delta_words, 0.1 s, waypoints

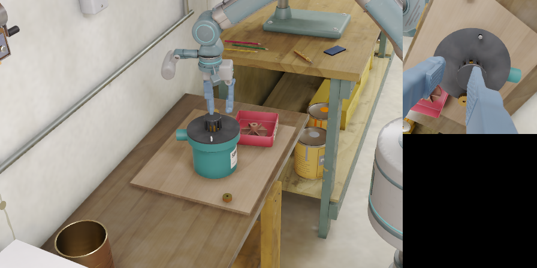R -14 783 1313, 1 100 1, -99 1 14, 34. Base. Camera 1017, -4 55 83, 100 6 0

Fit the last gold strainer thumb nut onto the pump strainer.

R right 13 down 14 near 100 tipnear 1 ccw 34 B500500500
